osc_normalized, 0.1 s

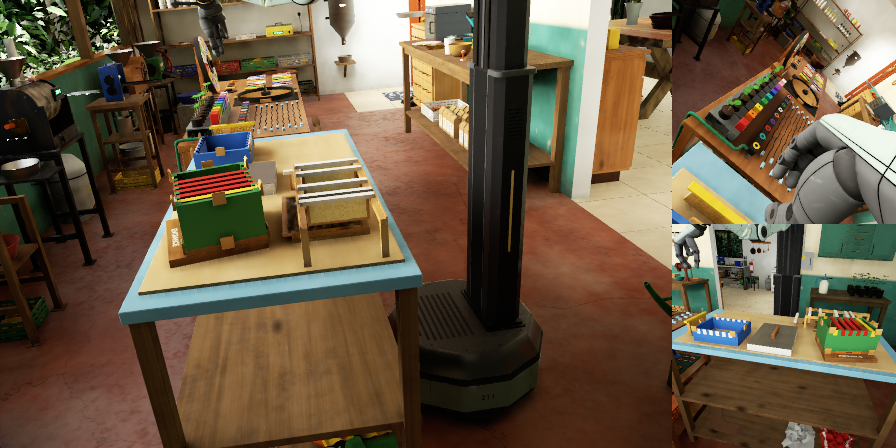R 752 -348 1227, -12 1 -99, 0 -100 -1, 28, tips 19 33 149, 31 80 150, 8 80 150, -13 48 80. Base. Camera 557 1644 1403, -7 -91 -40, -99 12 -8

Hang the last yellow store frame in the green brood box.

[-0.008, -0.061, 0.014, -0.002, 0.006, -0.008, 0.52, 0.000, 0.000, 0.000, 0.000, 0.000, 0.000, 0.000, 0.000, 0.000, 0.000, 0.000, 0.000, 0.000, 0.000, 0.000]
